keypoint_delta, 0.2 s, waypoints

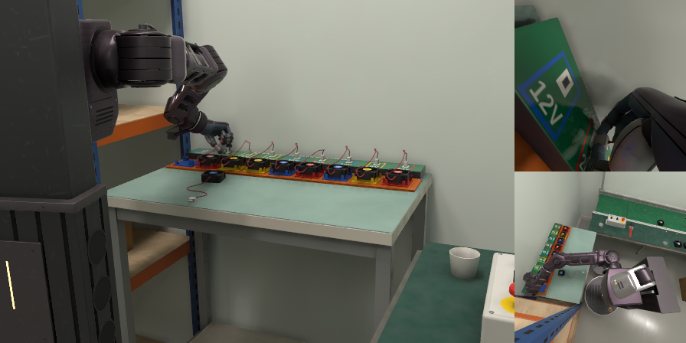R -96 353 1590, 55 82 -15, 47 -15 87, 2, tips 13 28 90, 15 49 93, 5 37 55, -8 35 48, -18 34 44. Base. Camera 379, -1 25 97, 100 3 0

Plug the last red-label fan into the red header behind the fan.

R502499500495502494501500505t502496501i500506499m500501505r500499506l501499504 B500500500
